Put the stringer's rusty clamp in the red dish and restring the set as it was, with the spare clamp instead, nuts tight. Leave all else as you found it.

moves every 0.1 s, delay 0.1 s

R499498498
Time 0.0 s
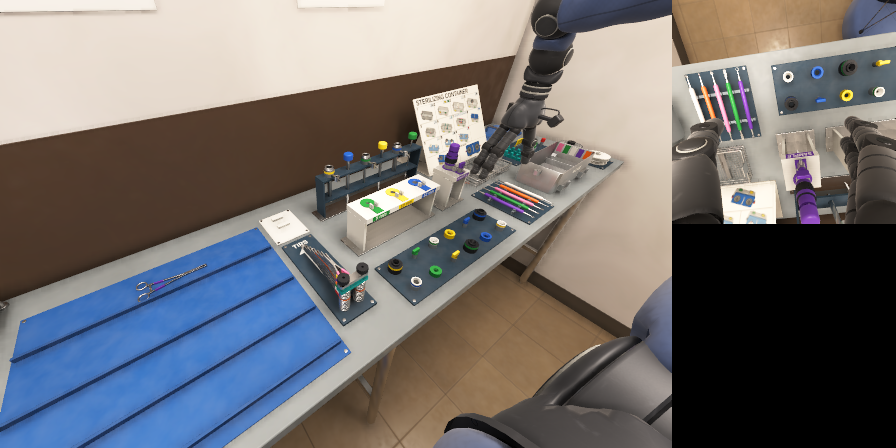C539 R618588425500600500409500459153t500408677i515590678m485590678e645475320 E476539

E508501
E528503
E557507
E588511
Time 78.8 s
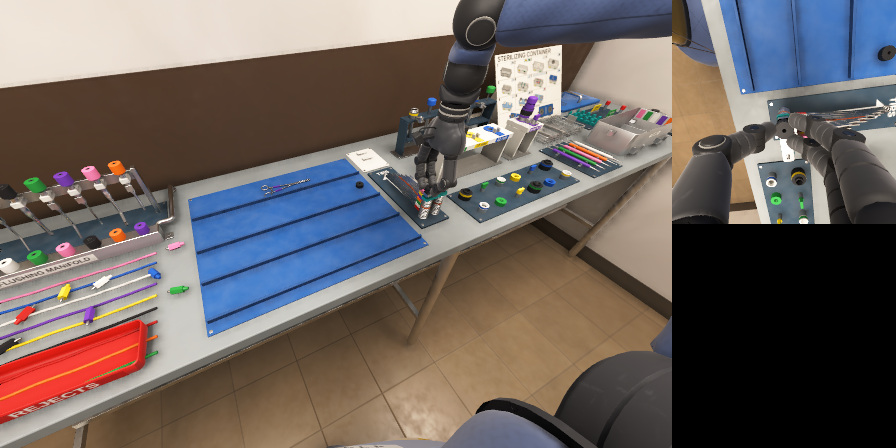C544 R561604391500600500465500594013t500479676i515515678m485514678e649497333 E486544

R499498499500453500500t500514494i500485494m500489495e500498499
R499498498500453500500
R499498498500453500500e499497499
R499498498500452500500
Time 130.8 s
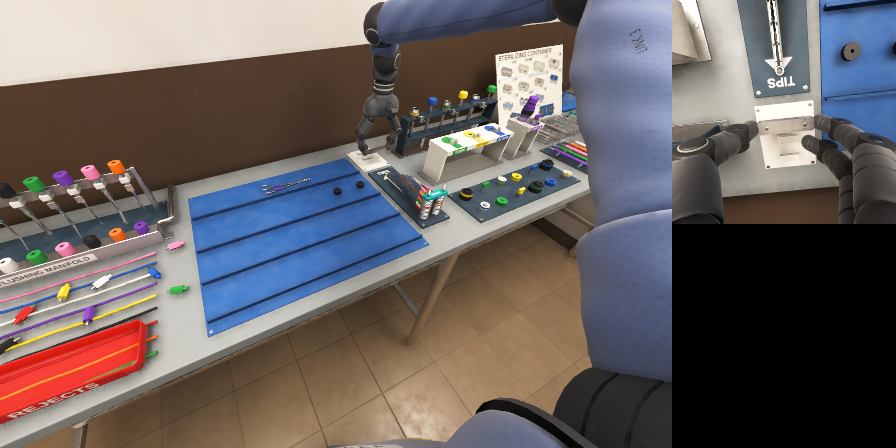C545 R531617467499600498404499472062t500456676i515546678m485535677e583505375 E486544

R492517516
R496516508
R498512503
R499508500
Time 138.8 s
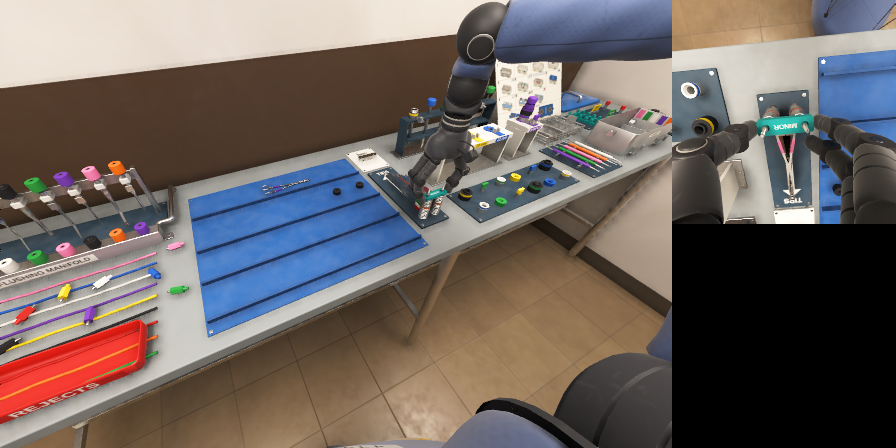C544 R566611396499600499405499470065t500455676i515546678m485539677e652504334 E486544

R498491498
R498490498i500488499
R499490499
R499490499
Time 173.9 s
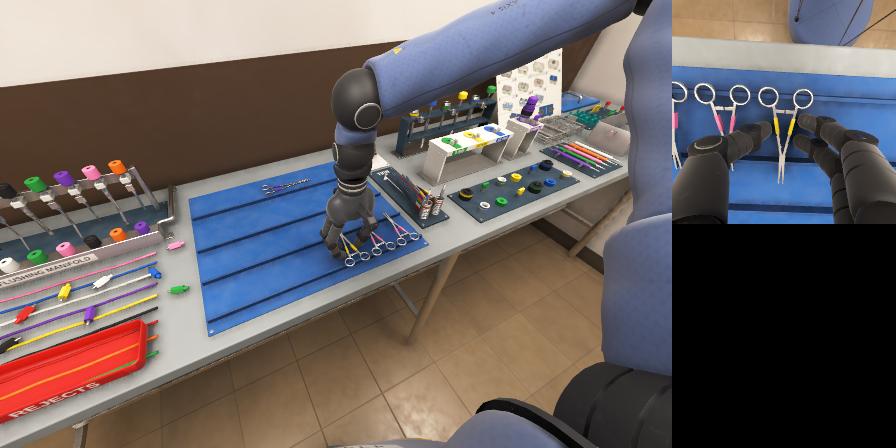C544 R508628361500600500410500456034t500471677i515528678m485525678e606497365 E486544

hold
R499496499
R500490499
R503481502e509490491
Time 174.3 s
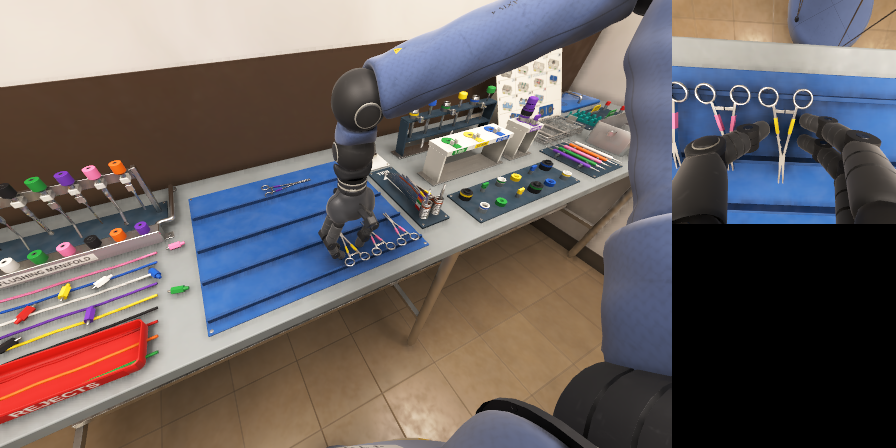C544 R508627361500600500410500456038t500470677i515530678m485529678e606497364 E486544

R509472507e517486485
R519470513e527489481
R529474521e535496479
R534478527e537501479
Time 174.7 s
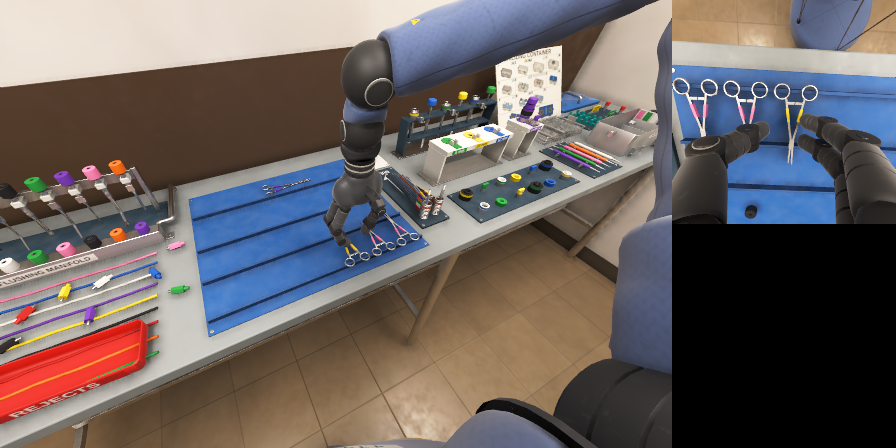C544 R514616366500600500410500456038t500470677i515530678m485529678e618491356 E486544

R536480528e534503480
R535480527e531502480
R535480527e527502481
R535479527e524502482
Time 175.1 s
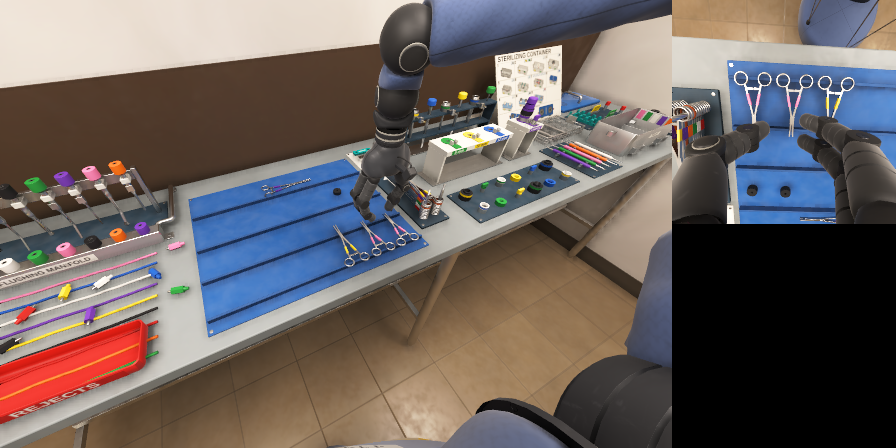C544 R528608377499600499410499456038t500470677i515530678m485529678e629492349 E486544

R536479527e522503484
R537483528e520504486
R537487529e517505488
R537495528e515508491
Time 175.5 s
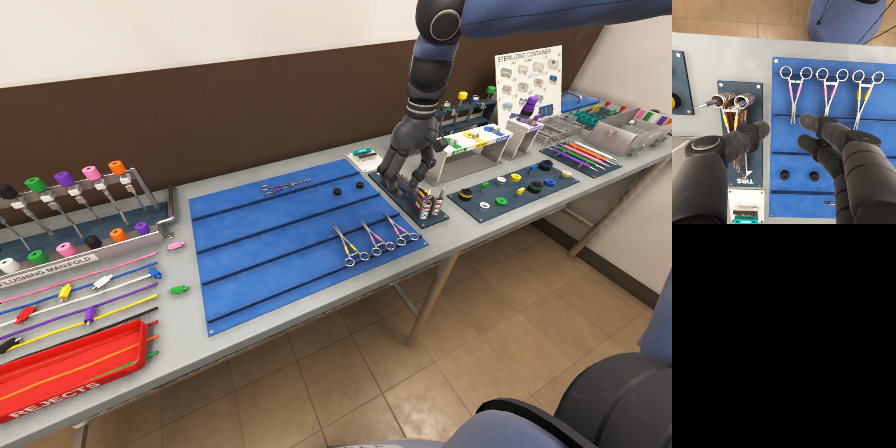C544 R546600392499600499410499456038t500470677i515530678m485529678e641494340 E486544

R536502527e513510494
R529511522e509512498
R517520514e505512502
R508524506e503513505
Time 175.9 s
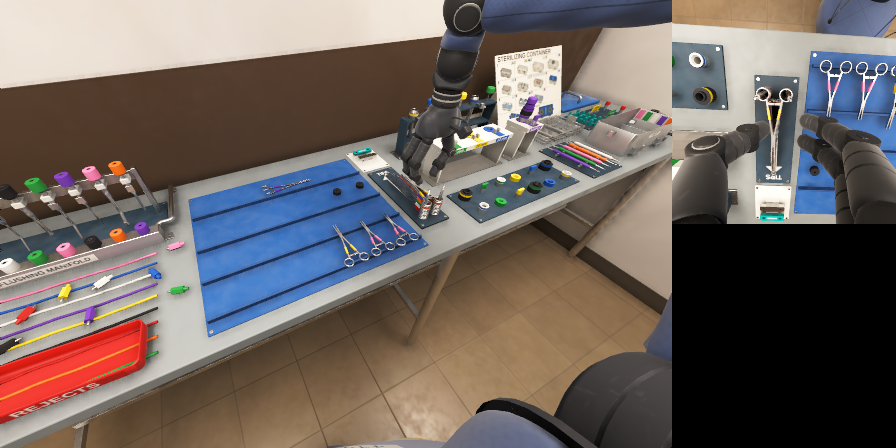C544 R560601402499600499410499456038t500469677i515530678m485529678e645497338 E486544

R502523501
R499519499
R499511498
R499504498
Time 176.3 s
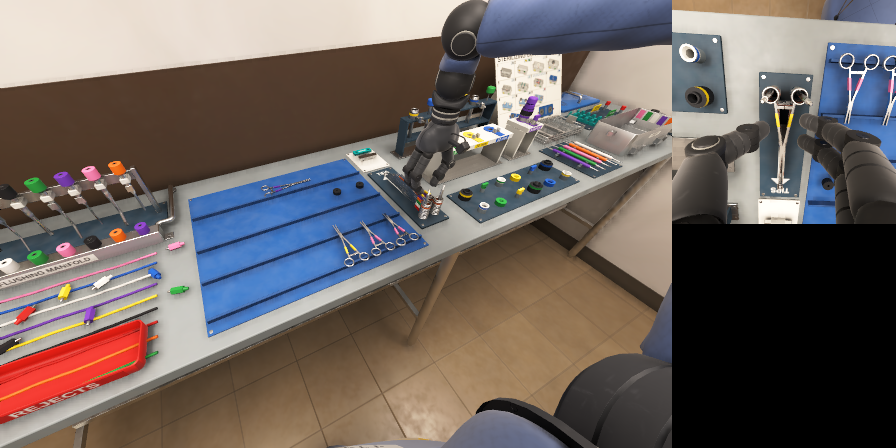C544 R562612404500600499410500456038t500469677i515530678m485529678e646501340 E486544

hold
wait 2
R499499499
hold
hold
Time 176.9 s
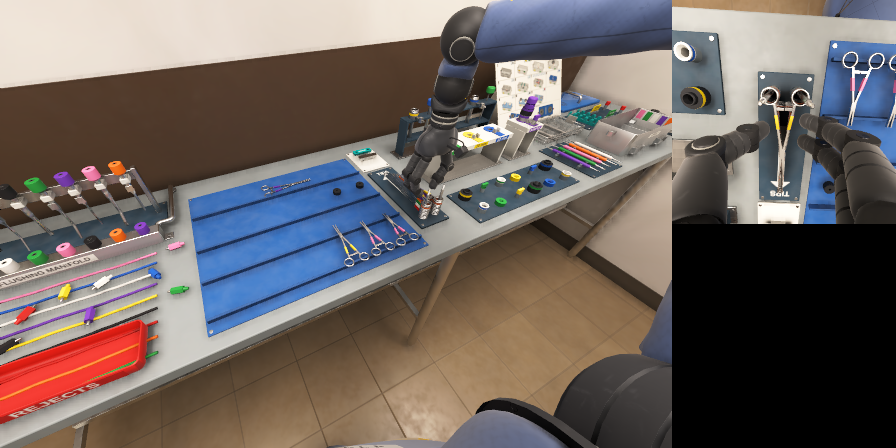C544 R562613404500600500410500456038t500469677i515530678m485529678e646502340 E486544

hold
R499503498500499500500
R499507498
R500507499
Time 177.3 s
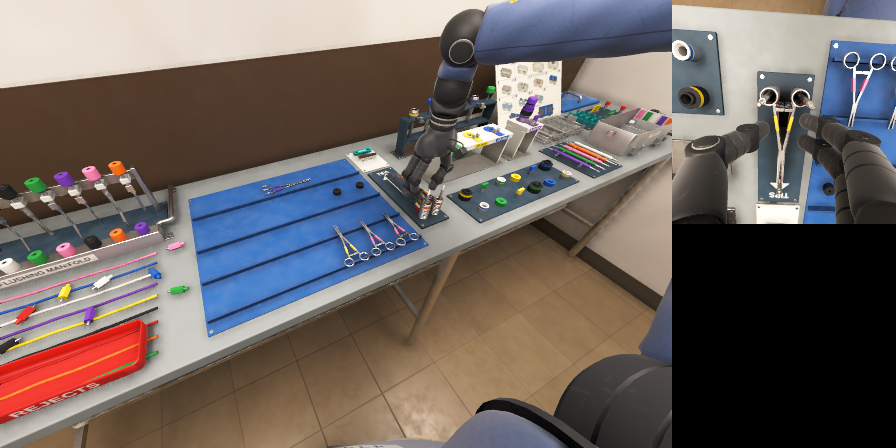C544 R562615403500600499410500456038t500469677i515530678m485529678e646503340 E486544

R500505499501500500500
R499503499
hold
hold
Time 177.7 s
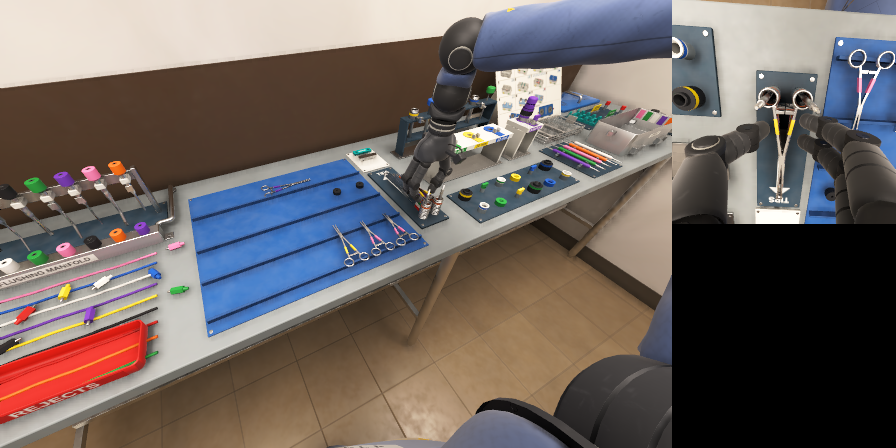C544 R562617404500600500410500455038t500469677i515530678m485529678e646504341 E486544

hold
Rt500506500i500495500m500494500
hold
Rt500506500i500495500
Rt500506500i500494500m500494500
Rt500506500i500495500m500494500
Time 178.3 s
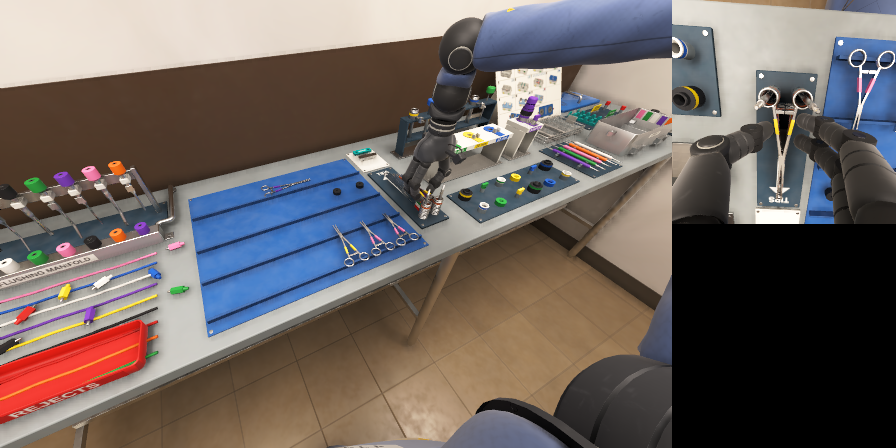C544 R562617404500600500410500455026t500476677i515524678m485524678e646504341 E486544

Rt500506500i500494500m500494500
Rt500501499i500499499m500494499
Rt500503499i500498499m500499500
Rt500507498i500495498m500497499
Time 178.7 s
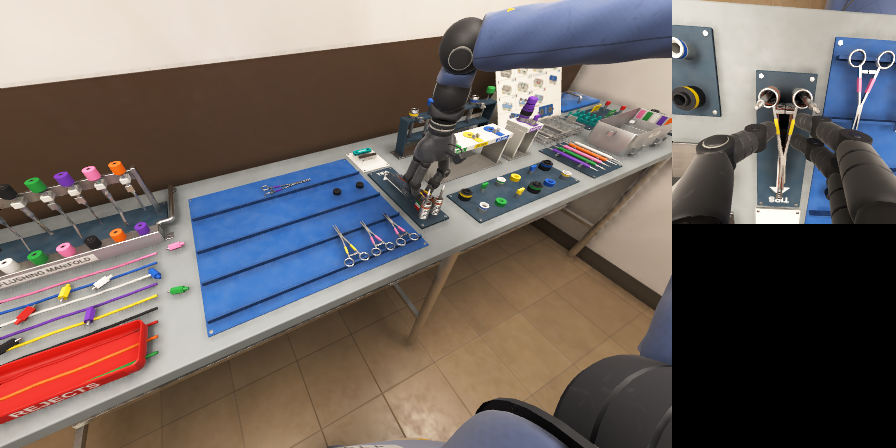C544 R562617404500600500410500456020t500478677i515523679m485518678e646504341 E486544

Rt500511497i500492498m500495498
Rt500512495i500490497m500492497
hold
R499495498t500511496
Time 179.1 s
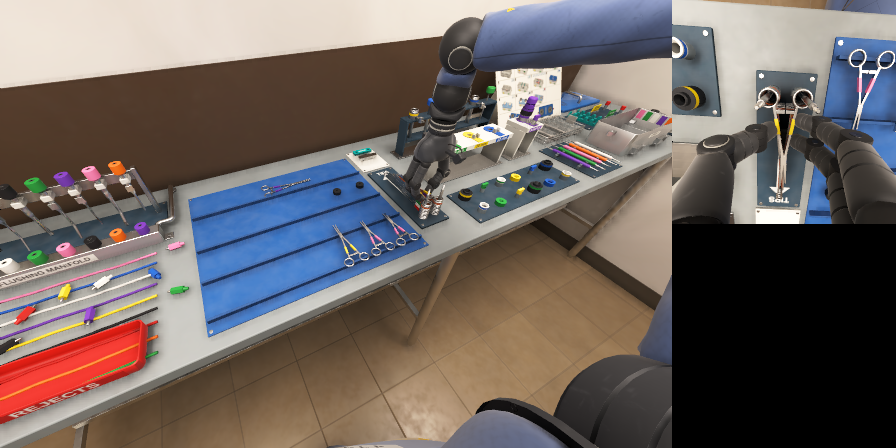C544 R562617404500600500410500456017t500481677i515522678m485518678e646504341 E486544

R499489498
R499481499i500490497e499492496
R499472499
R499465499
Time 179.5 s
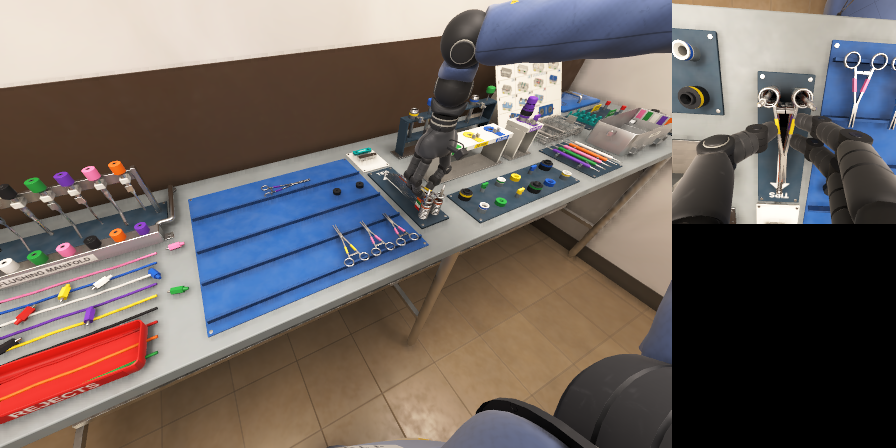C545 R562613403500600500410500456017t500481677i515522678m485518678e646502340 E486544

R499464498
R493469495e496487497
R483479488e492487500
R472489480e489491505
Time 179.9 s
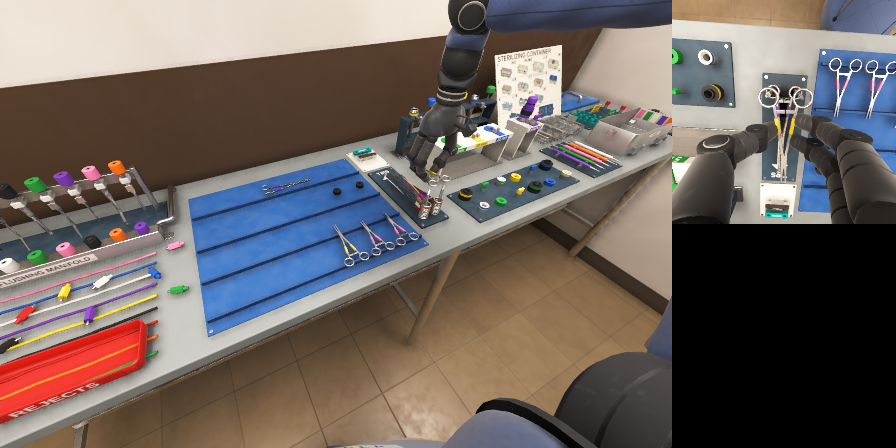C544 R561599403500600501410500456017t500481677i515522678m485518678e645496337 E486544

R464500473e487495509
R460507471e483496513
R459511470e483499515
R459513470e481500516
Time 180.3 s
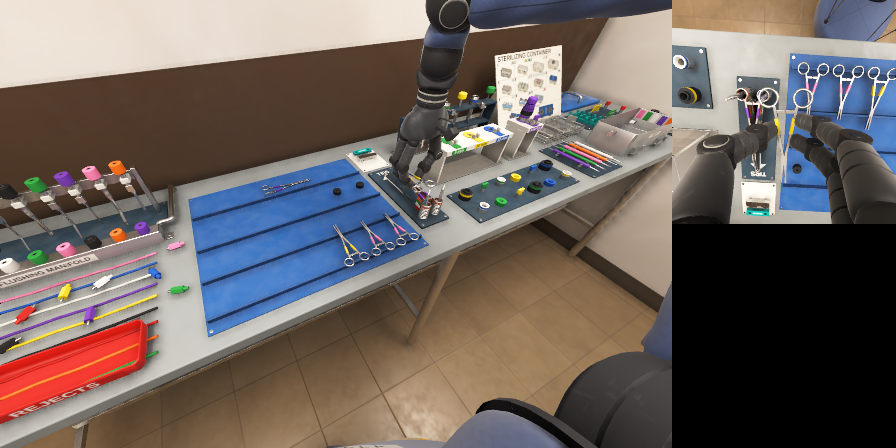C544 R547598393501600501410501456017t500481677i515522678m485518678e639492340 E486544

R460514470e479500517
R459514470e477500518
R459514470e474500519
R459514470e472501519
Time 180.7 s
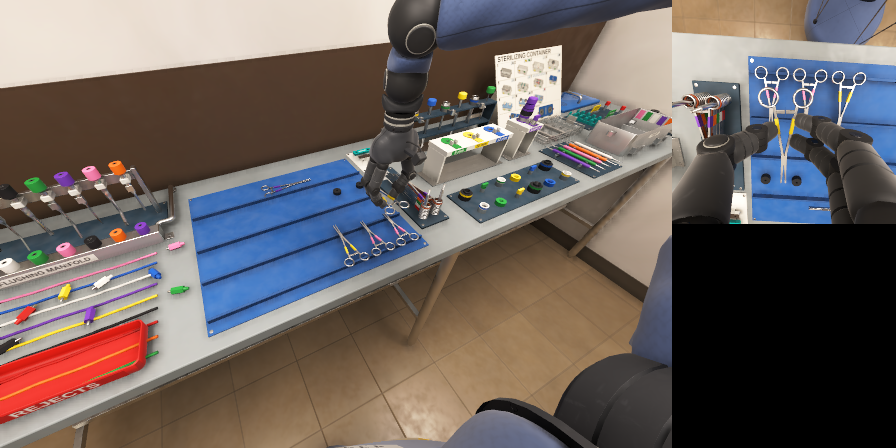C544 R529605380501600501410501456017t500481677i515522678m485518678e628490348 E486544

R459514470e470501519
R459514470e467502520
R459514470e464502520
R460514471e463503519
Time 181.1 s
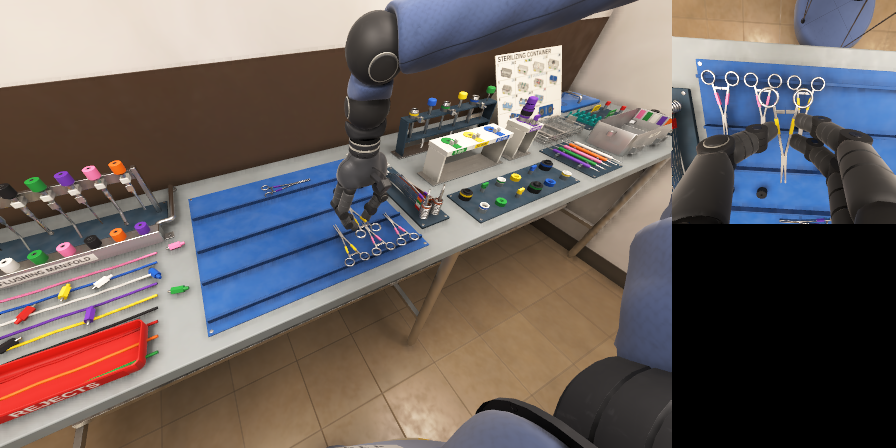C544 R509612365501600501410501456017t500481677i515522678m485518678e607488359 E486544

R461514471e462505519
R468514476e466507516
R477516483e476510514
R486518489e485513511
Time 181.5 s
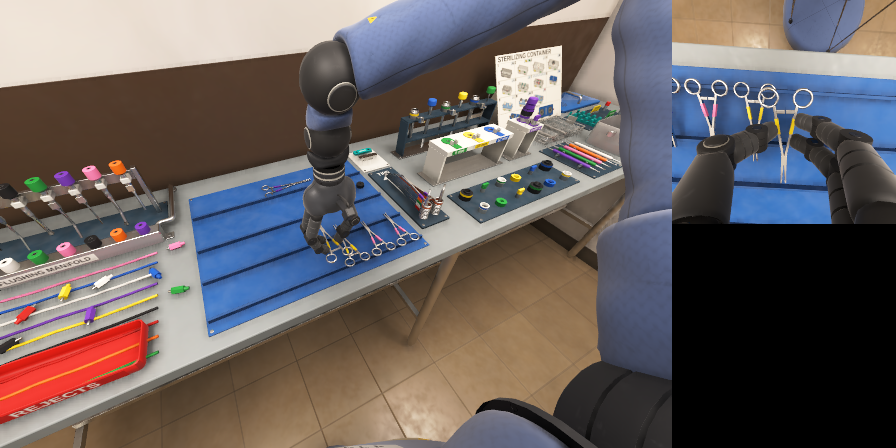C544 R496618355501600501410501455017t500481677i515522678m485518678e593488365 E486544

R493518494
R497515497
R499510498
R499505498
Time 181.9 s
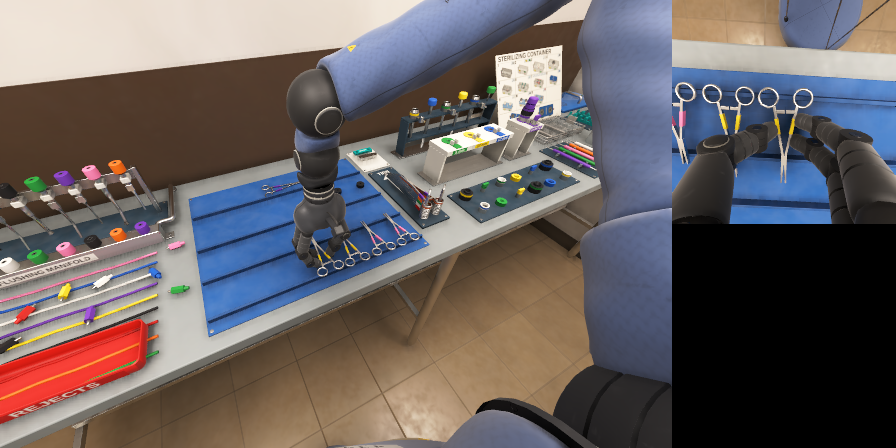C544 R492627352500600500410500456017t500481677i515522678m485518678e587494370 E486544

hold
hold
hold
hold
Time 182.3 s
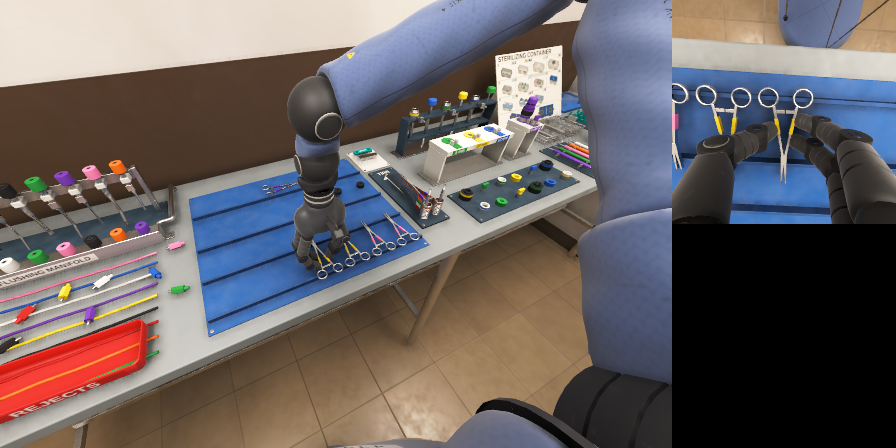C544 R491628352500600500410500455017t500481677i515522678m485518678e587494370 E486544

hold
R500499499
R500500499
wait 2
Rt500507498i500493498m500494498
Rt500502499i500497499m500498499
Rt500499500i500501500m500501500
Rt500498500i500502500m500502500
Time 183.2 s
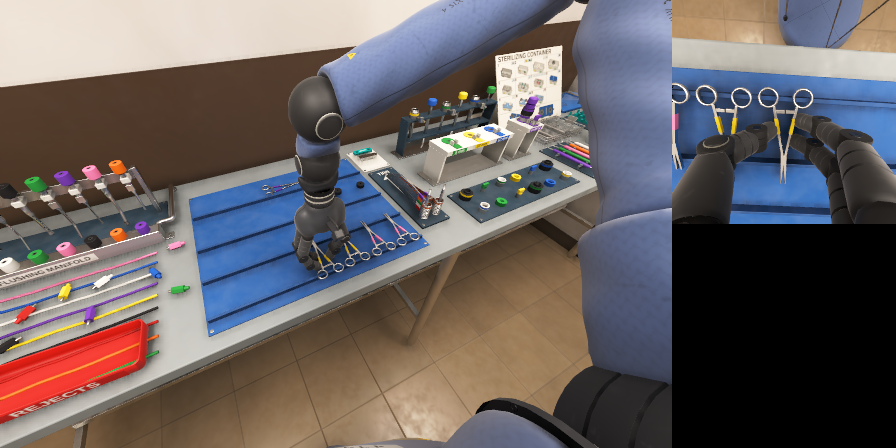C544 R492628352500600500410500455018t500480677i515522678m485518678e587494370 E486544

Rt500497500i500504500m500504500
Rt500496500i500504500m500504500
Rt500490500i500508500m500509500
Rt500492500i500504500m500508500
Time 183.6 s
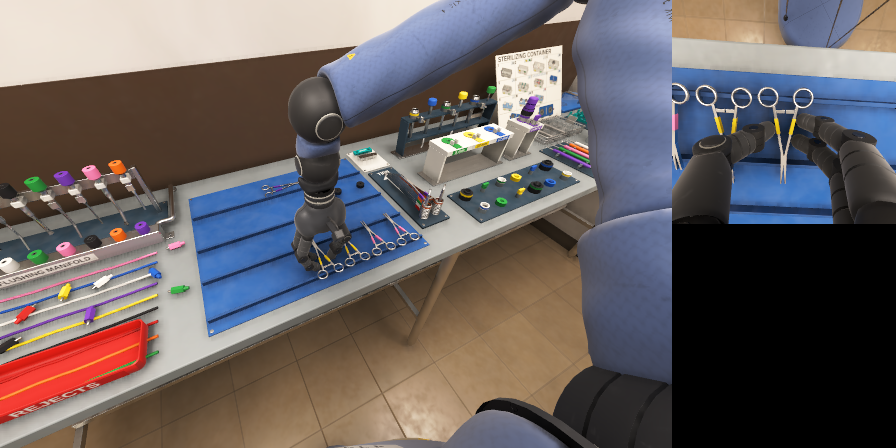C544 R492628352500600500410500455029t500474677i515527678m485524678e587494370 E486544

hold
hold
R500498499
R500492499
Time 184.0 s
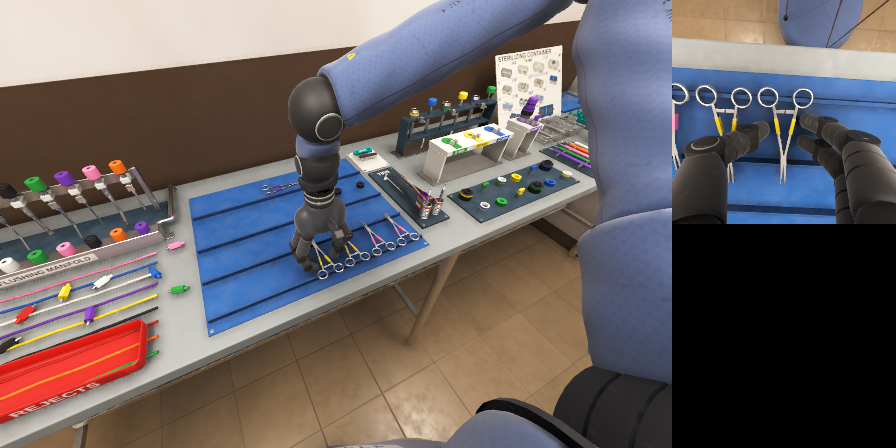C544 R492628352500600500410500455038t500469677i515530678m485529678e587494370 E486544

R501485500
R509476506
R518470513e532486483
R529474520e541490480
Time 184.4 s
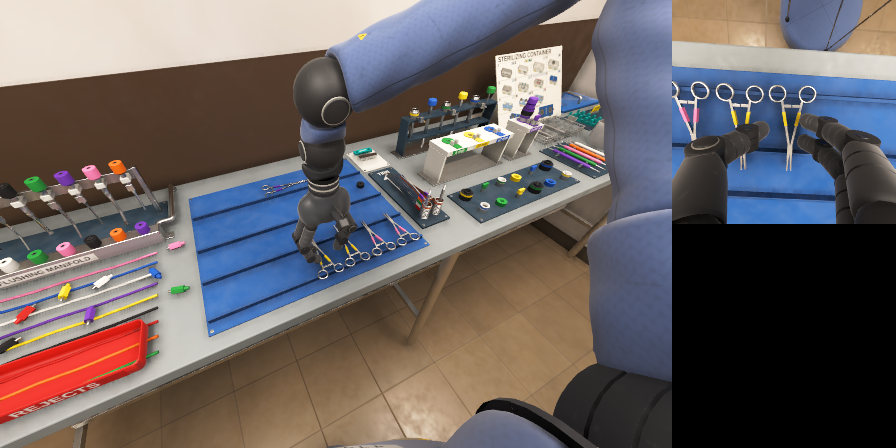C544 R495620354500600500410500455038t500469677i515530678m485529678e591491367 E486544

R537480526e546498480
R541483529e547503480
R540483529e543503480
R540484528e539504480
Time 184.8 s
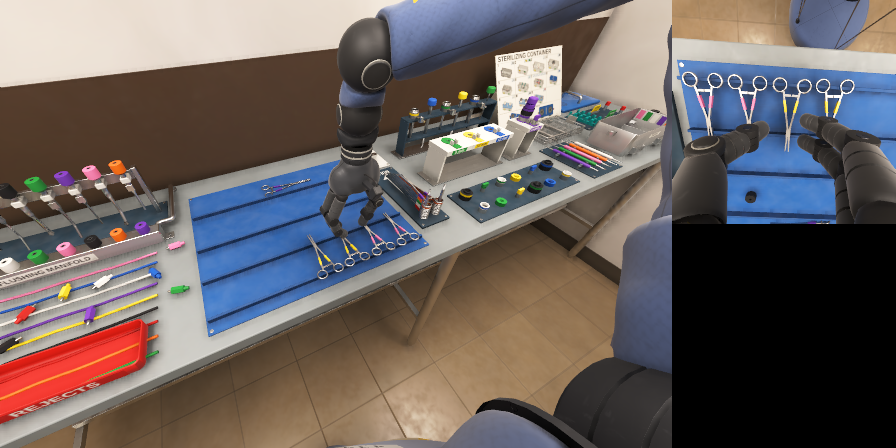C544 R511612366499600500410499455038t500469677i515530678m485529678e611489358 E486544

R539483528e536504480
R540484528e533505481
R540483529e530505481
R541483529e527505482
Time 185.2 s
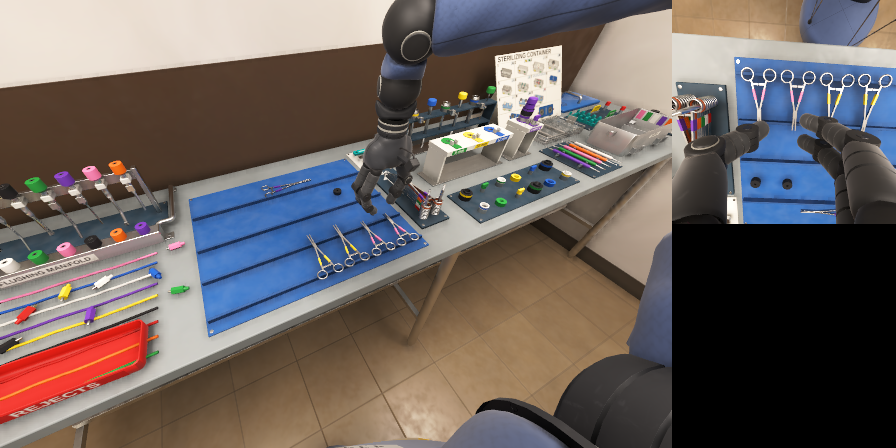C544 R529605379499600500410499455038t500469677i515530678m485529678e628490349 E486544

R541484529e524505483
R541487529e521506485
R541491529e519509488
R540498529e515510492
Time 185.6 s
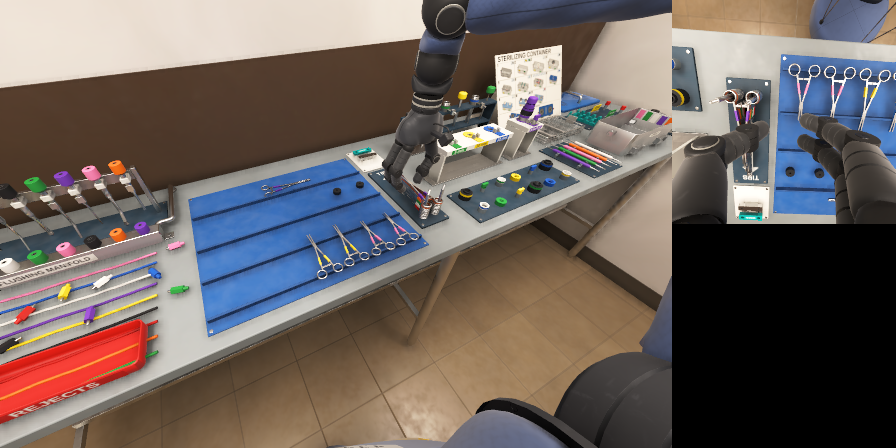C544 R548599393499600499410499455038t500469677i515530678m485529678e639492340 E486544

R536506526e513512495
R525517518e508514500
R513525509e504514504
R505527503
